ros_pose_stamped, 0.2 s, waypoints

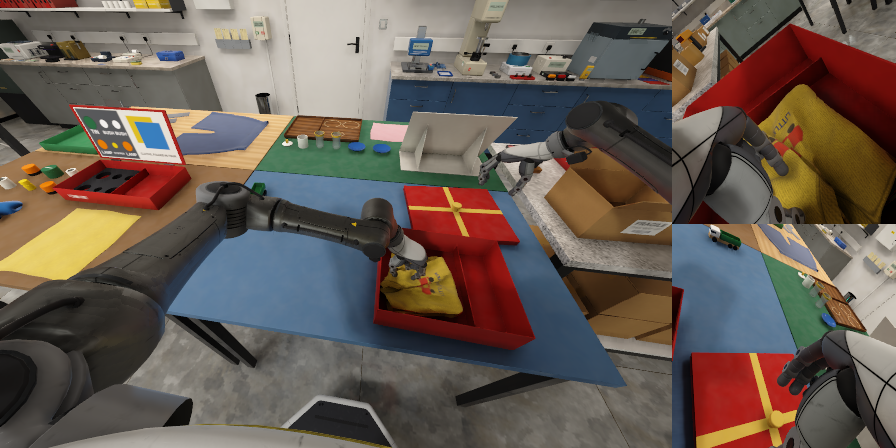R 748 -385 223, 0 0 -100, 62 79 0, 64, tips 12 11 134, 25 91 135, 6 91 135, -12 92 131. L 514 -138 42, 0 0 -100, 4 100 0, 22, tips 14 -24 134, 16 -77 135, 7 -47 80, -11 -44 71. Base. Head 9 46. Camera 137 10 626, 69 10 -72, 15 -99 0
right_pose: {position: {x: 0.7477, y: -0.3854, z: 0.2227}, orientation: {x: -0.327, y: -0.945, z: 0.000, w: 0.000}}
right_gripper: {position: 0.0640}
right_thumb: {thumb_x: 0.0120, thumb_y: 0.0106, thumb_z: 0.1340}
right_index: {index_x: 0.0250, index_y: 0.0909, index_z: 0.1353}
right_middle: {middle_x: 0.0065, middle_y: 0.0906, middle_z: 0.1350}
right_ring: {ring_x: -0.0116, ring_y: 0.0915, ring_z: 0.1313}
left_pose: {position: {x: 0.5138, y: -0.1380, z: 0.0421}, orientation: {x: -0.020, y: -1.000, z: 0.002, w: 0.001}}
left_gripper: {position: 0.0217}
left_thumb: {thumb_x: 0.0142, thumb_y: -0.0242, thumb_z: 0.1341}
left_index: {index_x: 0.0162, index_y: -0.0774, index_z: 0.1353}
left_middle: {middle_x: 0.0067, middle_y: -0.0467, middle_z: 0.0801}
left_ring: {ring_x: -0.0108, ring_y: -0.0436, ring_z: 0.0711}
base: {forward: 0.0000, left: 0.0000, turn_left: 0.000}
head: {pan: 0.149, tilt: 0.799}

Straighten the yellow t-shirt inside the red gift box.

right_pose: {position: {x: 0.7479, y: -0.3856, z: 0.2225}, orientation: {x: -0.327, y: -0.945, z: 0.000, w: 0.000}}
right_gripper: {position: 0.0642}
right_thumb: {thumb_x: 0.0125, thumb_y: 0.0103, thumb_z: 0.1340}
right_index: {index_x: 0.0250, index_y: 0.0911, index_z: 0.1353}
right_middle: {middle_x: 0.0064, middle_y: 0.0901, middle_z: 0.1350}
right_ring: {ring_x: -0.0115, ring_y: 0.0921, ring_z: 0.1312}
left_pose: {position: {x: 0.5138, y: -0.1384, z: 0.0361}, orientation: {x: -0.020, y: -1.000, z: 0.002, w: 0.000}}
left_gripper: {position: 0.0216}
left_thumb: {thumb_x: 0.0144, thumb_y: -0.0241, thumb_z: 0.1341}
left_index: {index_x: 0.0160, index_y: -0.0774, index_z: 0.1353}
left_middle: {middle_x: 0.0066, middle_y: -0.0467, middle_z: 0.0803}
left_ring: {ring_x: -0.0108, ring_y: -0.0430, ring_z: 0.0711}
head: {pan: 0.148, tilt: 0.799}
